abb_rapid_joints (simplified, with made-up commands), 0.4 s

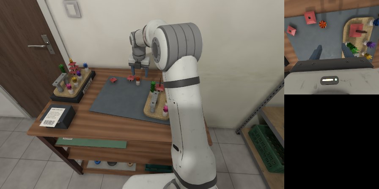R joints -13 33 82 -3 59 30, 667 129 157, 10 -3 -99, -27 -96 0, 66. Torso joints 437. Camera 5 146 651, 71 -3 -71, -5 -100 0
MoveAbsJ [-13.0,32.8,82.4,-3.3,59.3,30.0], v10, fine, tool0;
g_MoveTo 66.3;
Set_torso [437.2];

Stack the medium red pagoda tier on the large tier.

MoveAbsJ [-15.8,47.8,60.3,-5.9,62.7,32.1], v300, fine, tool0;
